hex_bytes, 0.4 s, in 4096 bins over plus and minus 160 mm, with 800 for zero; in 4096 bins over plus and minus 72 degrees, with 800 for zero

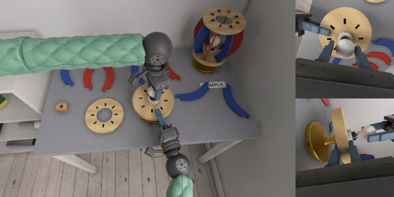R 41 610 285, -32 0 95, 0 -100 0, 22. L 24 535 346, 0 100 -1, -41 1 91, 54. Base. Camera 697, 0 86 51, 100 0 0

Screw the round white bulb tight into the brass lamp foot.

800800800800800800FFA80080580480180131D827800800800
